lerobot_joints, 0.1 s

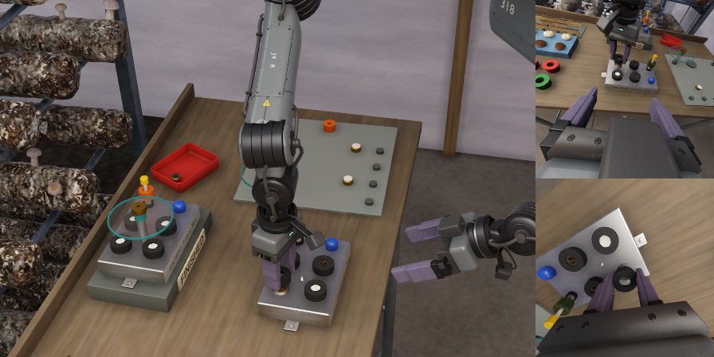R joints 74 16 -118 76 -55 -8 -157, 467 -109 75, 0 0 -100, 79 61 0, 39. L joints 23 41 -109 120 52 -30 21, 277 11 162, 66 -56 -50, -64 -77 0, 94. Torso joints 638. Base. Camera 798 893 1111, -24 -75 -61, -94 33 -5
{"right_j1.pos": 74.0, "right_j2.pos": 16.4, "right_j3.pos": -117.6, "right_j4.pos": 76.2, "right_j5.pos": -55.2, "right_j6.pos": -7.7, "right_j7.pos": -156.7, "right_grip.pos": 41, "left_j1.pos": 22.8, "left_j2.pos": 41.4, "left_j3.pos": -108.7, "left_j4.pos": 119.7, "left_j5.pos": 52.0, "left_j6.pos": -30.1, "left_j7.pos": 21.4, "left_grip.pos": 100, "t1.pos": 637.5, "forward.pos": 0.0, "left.pos": 0.0, "turn_left.pos": 0.0}

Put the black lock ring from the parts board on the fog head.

{"right_j1.pos": 73.3, "right_j2.pos": 15.8, "right_j3.pos": -117.8, "right_j4.pos": 74.9, "right_j5.pos": -54.7, "right_j6.pos": -7.6, "right_j7.pos": -157.1, "right_grip.pos": 0, "left_j1.pos": 22.7, "left_j2.pos": 41.4, "left_j3.pos": -108.7, "left_j4.pos": 119.7, "left_j5.pos": 52.0, "left_j6.pos": -30.1, "left_j7.pos": 21.4, "left_grip.pos": 100, "t1.pos": 637.5, "forward.pos": -0.1, "left.pos": 0.1, "turn_left.pos": 0.0}
